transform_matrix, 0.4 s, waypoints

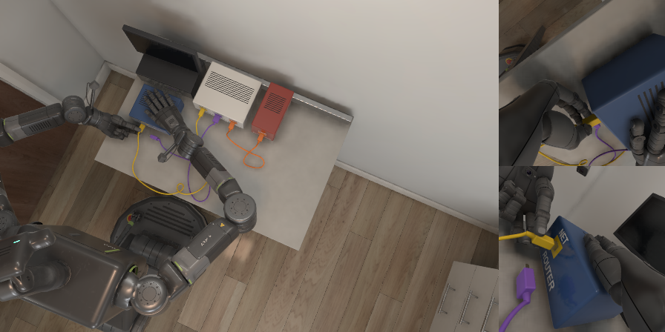R 529 46 14, 24 38 -90, 46 77 44, 28, tips 51 105 74, 27 143 97, 4 154 102, -17 145 98, -40 123 85. L 446 108 45, 8 -97 -22, -1 -22 97, 4, tips 15 -38 124, 24 -59 126, 6 -55 125, -10 -42 56, -22 -41 51. Base. Camera 288 -390 1363, 14 6 -99, 37 -93 0
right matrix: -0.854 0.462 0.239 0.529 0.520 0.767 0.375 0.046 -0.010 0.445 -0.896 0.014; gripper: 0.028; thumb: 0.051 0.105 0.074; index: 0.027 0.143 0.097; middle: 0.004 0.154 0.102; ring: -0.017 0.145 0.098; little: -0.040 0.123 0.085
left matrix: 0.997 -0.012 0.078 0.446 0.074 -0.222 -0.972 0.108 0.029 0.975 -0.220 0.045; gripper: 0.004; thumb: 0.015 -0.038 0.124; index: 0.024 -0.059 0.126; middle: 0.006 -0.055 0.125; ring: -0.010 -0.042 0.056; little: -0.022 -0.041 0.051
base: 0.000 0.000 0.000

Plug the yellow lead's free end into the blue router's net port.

right matrix: -0.853 0.487 0.189 0.517 0.522 0.796 0.305 0.042 -0.002 0.358 -0.934 -0.015; gripper: 0.013; thumb: 0.050 0.105 0.075; index: 0.028 0.131 0.109; middle: 0.006 0.139 0.116; ring: -0.016 0.137 0.106
left matrix: 0.990 0.023 0.138 0.462 0.140 -0.223 -0.965 0.109 0.009 0.975 -0.224 0.048; gripper: 0.000; thumb: 0.025 -0.091 0.084; index: 0.018 -0.027 0.109; middle: 0.004 -0.027 0.106; ring: -0.010 -0.043 0.056; little: -0.021 -0.041 0.051
